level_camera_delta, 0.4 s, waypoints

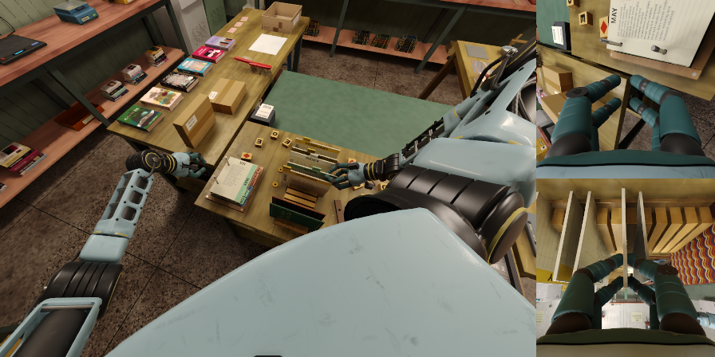R 241 601 349, -66 71 26, -36 0 -93, 0, tips 18 -7 130, 19 6 131, -19 7 130, -19 -7 130. L -275 591 401, 33 80 51, -14 57 -81, 11, tips 19 13 131, 19 -14 131, -19 -14 131, -19 14 131. Base. Head -30 60. Camera 740, 0 87 50, 100 0 0

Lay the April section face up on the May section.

R612388455500500500500t500528481i500461465m500462467r500539467 L500500500500500500501t500500500i500500500m500500500r500500500 B500500500
